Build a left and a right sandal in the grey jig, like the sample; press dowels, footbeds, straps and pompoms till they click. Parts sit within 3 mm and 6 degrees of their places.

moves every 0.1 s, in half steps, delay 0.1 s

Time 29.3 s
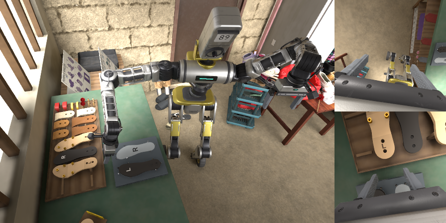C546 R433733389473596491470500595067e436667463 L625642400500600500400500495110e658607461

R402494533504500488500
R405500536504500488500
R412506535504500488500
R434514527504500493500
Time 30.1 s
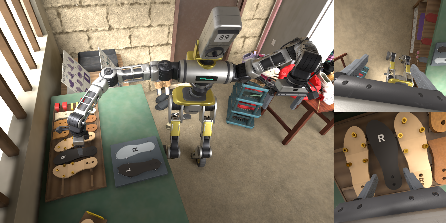C546 R401736400487599496471500596067e435667468 L625642400500600500400500495110e658607461

hold
R501516498500498500500
R501530498
R501540498
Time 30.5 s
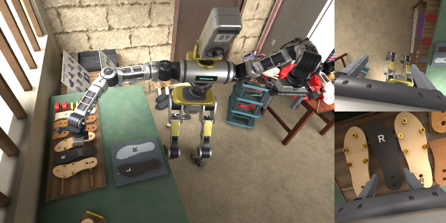C546 R401737400487599496470500595067e435667467 L625642400500600500400500495110e657607461

R500542500
R500534500
R500522500
R500512500
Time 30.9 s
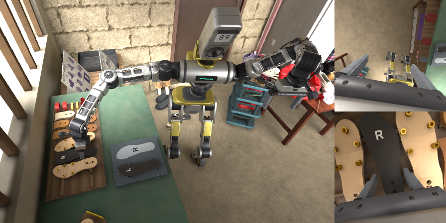C546 R401745400487599496470500595067e436669465 L625642400500600500400500495110e657607461

hold
hold
hold
R500500500500500500480
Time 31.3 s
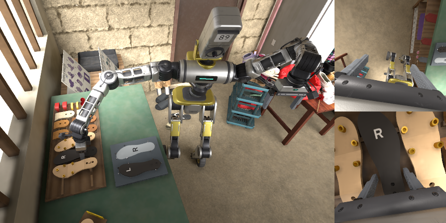C546 R401747400487599496470500595067e436669465 L625642400500600500400500495110e657607461

hold
hold
hold
R500492500
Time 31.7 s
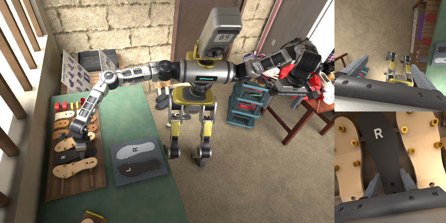C546 R401747400487599496470500595051e436669465 L625642400500600500400500495110e657607461

R500478500500500500494
R509462500
R526452498
R551456497
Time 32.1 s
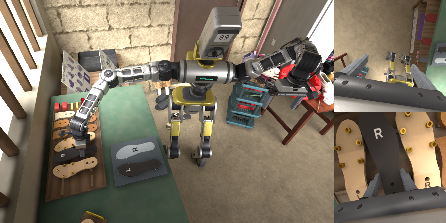C546 R403741400487599496470500595050e436668466 L625642400500600500400500495110e657607461

R582470498
R603484501
R610492505
R611498508
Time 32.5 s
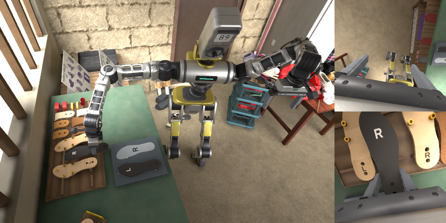C546 R422735400486599495470500595050e434666472 L625642400500600500400500495110e657607461

R609502511
R609502516
R610502519
R609502520
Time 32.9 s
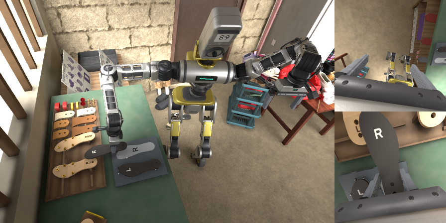C546 R446735403486599495470500595050e434666474 L625642400500600500400500495110e657607461

R607502524e504498475 Le500500500
R606506526
R603512526
R584524525
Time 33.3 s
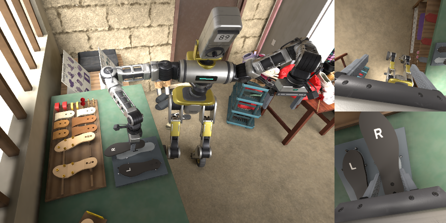C546 R470736409486599495470500595050e435666469 L625642400500600500400500495110e657607461

R554528517501498498500
R528524508
R510512503500500500500
hold
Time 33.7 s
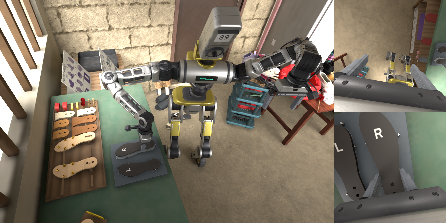C546 R480741412487599496469500595050e437668462 L625642400500600500400500495110e657607461

hold
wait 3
R498500499
hold
hold
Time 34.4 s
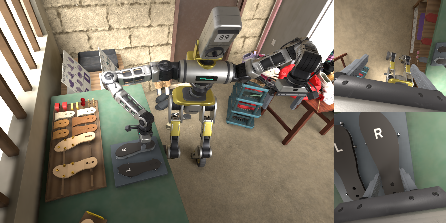C546 R480742412487599496469500595050e437668462 L625642400500600500400500495110e657607461

hold
R502510501
R504520502
R502522501
R500518500
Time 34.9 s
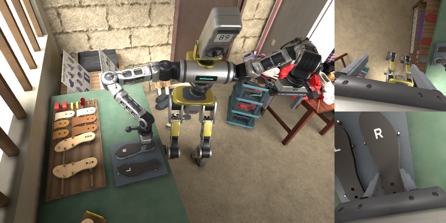C546 R481744412487599496469500595050e437669461 L625642400500600500400500495110e657607461

R500510500
hold
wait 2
R500502500500500500515
hold
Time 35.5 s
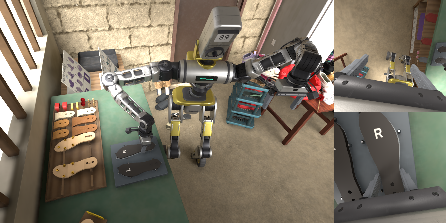C546 R481746412487599496469500595050e437669461 L625642400500600500400500495110e657607461

hold
hold
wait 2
R500498500
R500486500
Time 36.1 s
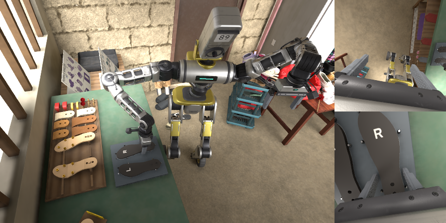C546 R481747412487599496469500595065e437669461 L625642400500600500400500495110e657607461

R496474500
R479466501
R458464503
R431472507
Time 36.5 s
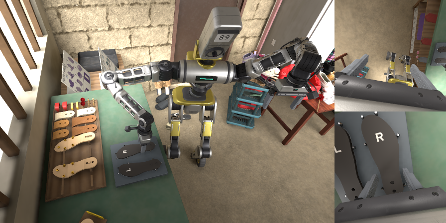C546 R479742412487599495469500595065e436668463 L625642400500600500400500495110e657607461

R409482511
R399492517501500498500
R398496524
R398498531501500498500
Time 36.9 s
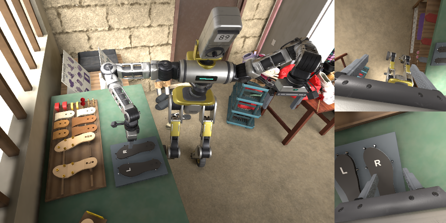C546 R460737414487599496469500595065e433665478 L625642400500600500400500495110e657607461

R402500537
R405502541e503494560
R407500544501502498500e506498557
R410500552e509494556
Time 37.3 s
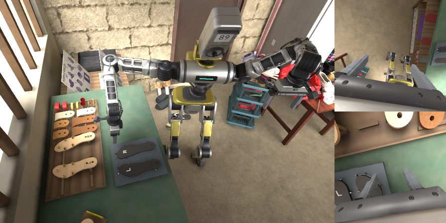C546 R438737422489599496469500595065e434663493 L625642400500600500400500495110e657607461

R415502560e511494553
R419502564
R422500568501500498500
R424500573
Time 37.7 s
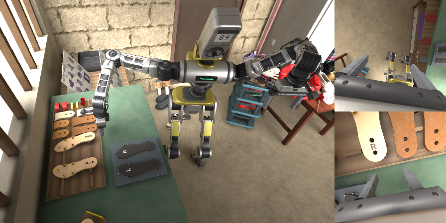C546 R419737435490599497470500595065e436661505 L625642400500600500400500495110e657607461

R428504578e515500541
R436508580e516502540
R444512574501500498500e512502529
R459518558
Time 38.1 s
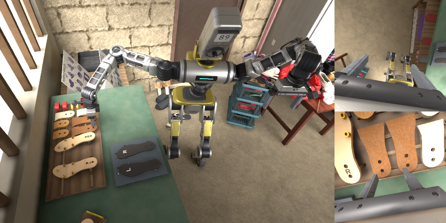C546 R403738452491600497470500595065e439661514 L625642400500600500400500495110e658607461

R475522535
R490514515
hold
R500500500
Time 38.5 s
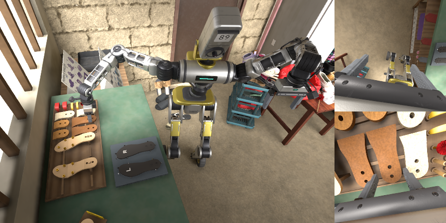C546 R396742460492600497470500595065e440661516 L625642400500600500400500495110e658607461

hold
R500502500
R500512500
R500520500
R500522500
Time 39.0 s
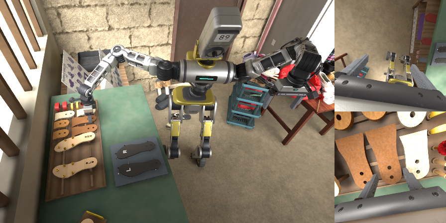C546 R396744461492600498470500595065e440661516 L625642400500600500400500495110e658607461

R498518499
R500510500
hold
R500500500
